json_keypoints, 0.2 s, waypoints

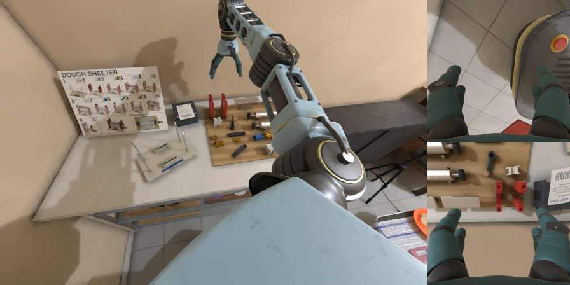R 538 -553 1041, 0 1 -100, 57 82 1, 112, tips 19 -66 131, 19 66 131, -19 66 131, -19 -66 131. L 92 290 374, 0 0 -100, 0 -100 0, 112, tips 19 66 131, 19 -66 131, -19 -66 131, -19 66 131. Base. Head -44 51. Camera 106 -54 1356, 44 -43 -78, -70 -72 0
{"right": {"points": [537.4, -554.0, 1161.3, 499.8, -606.8, 1040.7, 575.3, -498.9, 1041.8], "thumb": [18.6, -65.9, 131.1], "index": [18.6, 65.7, 131.2], "middle": [-18.6, 65.7, 131.2], "ring": [-18.6, -65.7, 131.2]}, "left": {"points": [92.8, 289.8, 493.7, 92.4, 224.3, 373.5, 92.6, 356.0, 373.9], "thumb": [18.6, 66.1, 131.0], "index": [18.6, -66.1, 131.0], "middle": [-18.6, -66.1, 131.0], "ring": [-18.6, 66.1, 131.0]}, "base": [0.0, 0.0, 0.000], "head": [-0.773, 0.899]}

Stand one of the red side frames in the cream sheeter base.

{"right": {"points": [536.3, -552.8, 1154.3, 499.2, -604.8, 1033.7, 573.6, -498.5, 1034.8], "thumb": [18.6, -59.8, 131.2], "index": [18.6, 59.7, 131.2], "middle": [-18.6, 59.7, 131.2], "ring": [-18.6, -59.7, 131.2]}, "left": {"points": [92.6, 289.9, 493.6, 92.2, 224.4, 373.5, 92.4, 356.1, 373.8]}, "base": [-0.1, 0.1, 0.000]}
